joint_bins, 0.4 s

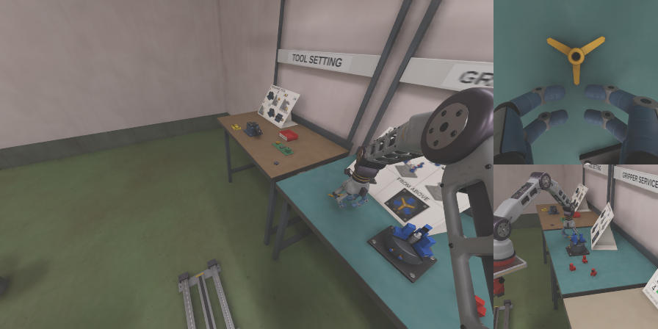R joints -14 56 78 1 46 65, 900 167 28, 0 1 -100, 63 -78 -1, 22, tips 18 -19 130, 18 19 130, -18 18 130, -18 -19 131. Torso joints 474. Base. Camera 250 241 609, 65 47 -60, 59 -81 0

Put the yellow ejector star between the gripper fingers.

128 137 125 128 122 128 35 128 131 128 128 125 128 128 125 128 128 131 128 128 128 128 128
